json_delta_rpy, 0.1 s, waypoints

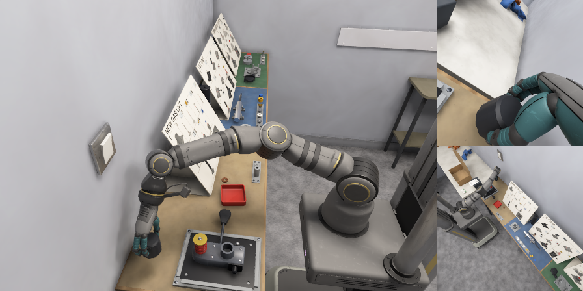R 604 204 110, 0 0 -100, 26 96 0, 47, tips 13 8 105, 20 67 106, 5 68 105. Base. Camera 371 668 807, 9 -79 -61, -99 -12 1

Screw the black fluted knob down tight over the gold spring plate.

{"arm": {"position": {"x": -18.6, "y": -4.3, "z": 12.4}, "rotation": {"roll": 0.3, "pitch": 0.2, "yaw": 12.2}, "grip": 0.41, "thumb": {"thumb_x": 1.1, "thumb_y": 21.1, "thumb_z": -3.0}, "index": {"index_x": -1.2, "index_y": -11.0, "index_z": -1.3}, "middle": {"middle_x": 0.0, "middle_y": -10.2, "middle_z": -2.3}}, "base": {"forward": 0.1, "left": 0.6, "turn_left": 0.0}}
